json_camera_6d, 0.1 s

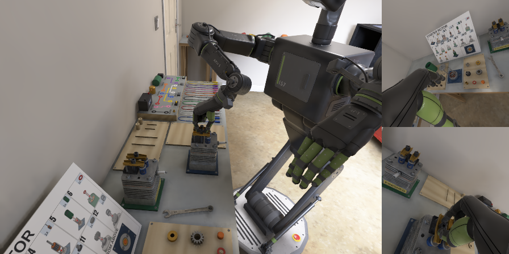R 43 9 833, -5 83 56, -96 -19 19, 4, tips 14 34 124, 16 62 126, 7 45 63, -10 43 56, -22 42 51. L 253 79 450, -2 82 57, 90 -23 36, 96, tips 15 12 123, 21 -106 124, 4 -106 125, -13 -107 122, -28 -104 102. Base. Camera 652, 2 -83 -56
{"right": {"position": [0.043, 0.009, 0.833], "rotation": [-0.265, 0.530, -0.806, -0.963, -0.185, 0.195], "gripper": 0.004, "thumb": [0.014, 0.034, 0.124], "index": [0.016, 0.062, 0.126], "middle": [0.007, 0.045, 0.063], "ring": [-0.010, 0.043, 0.056], "little": [-0.022, 0.042, 0.051]}, "left": {"position": [0.253, 0.079, 0.450], "rotation": [-0.429, -0.518, 0.740, 0.903, -0.228, 0.364], "gripper": 0.096, "thumb": [0.015, 0.012, 0.123], "index": [0.021, -0.106, 0.124], "middle": [0.004, -0.106, 0.125], "ring": [-0.013, -0.107, 0.122], "little": [-0.028, -0.104, 0.102]}, "base": [0.000, 0.000, 0.000]}

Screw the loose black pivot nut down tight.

{"right": {"position": [0.042, 0.009, 0.833], "rotation": [0.063, 0.563, -0.824, -0.997, -0.001, -0.077], "gripper": 0.010, "thumb": [0.014, 0.030, 0.124], "index": [0.016, 0.065, 0.126], "middle": [0.007, 0.045, 0.063], "ring": [-0.010, 0.043, 0.056], "little": [-0.021, 0.041, 0.051]}, "left": {"position": [0.253, 0.078, 0.450], "rotation": [-0.429, -0.518, 0.740, 0.903, -0.228, 0.364], "gripper": 0.096, "thumb": [0.015, 0.012, 0.123], "index": [0.021, -0.106, 0.124], "middle": [0.004, -0.106, 0.125], "ring": [-0.013, -0.107, 0.122], "little": [-0.028, -0.104, 0.102]}, "base": [0.000, 0.000, 0.000]}
